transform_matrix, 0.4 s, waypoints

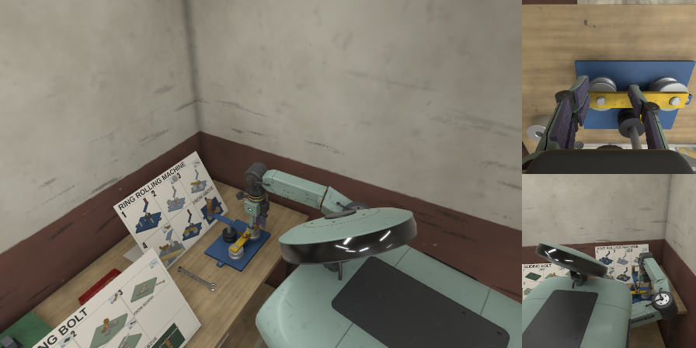R 610 -251 932, 0 0 -100, -19 98 0, 55. Base. Camera -46 448 1843, 55 -61 -57, -74 -67 0
matrix: -0.981 -0.192 0.004 0.610 -0.192 0.981 -0.004 -0.251 -0.003 -0.005 -1.000 0.932; gripper: 0.055
base: 0.000 0.000 0.000

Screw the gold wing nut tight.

matrix: -0.981 -0.193 -0.001 0.593 -0.193 0.981 -0.001 -0.233 0.001 0.000 -1.000 0.932; gripper: 0.056
